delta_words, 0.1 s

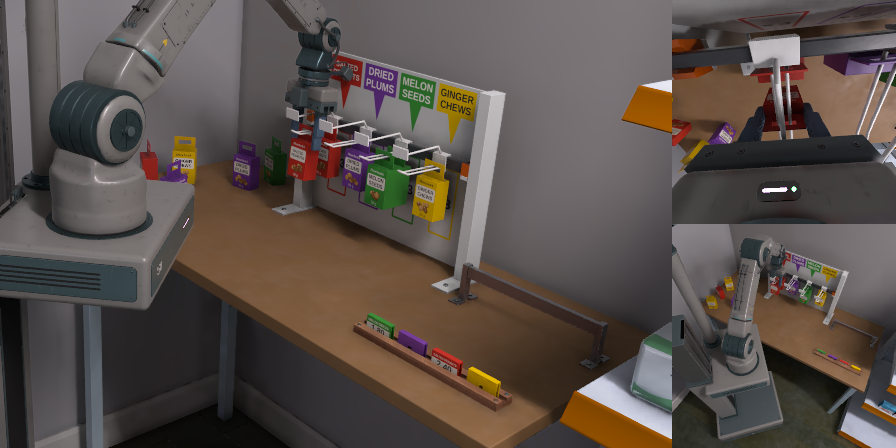R -22 512 1784, -5 100 -6, 69 -1 -72, 53. Base. Camera 707, 3 36 93, 100 -8 0

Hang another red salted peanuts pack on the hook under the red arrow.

R right 13 down 1 away 13 tipaway 3 tipright 3 close 1
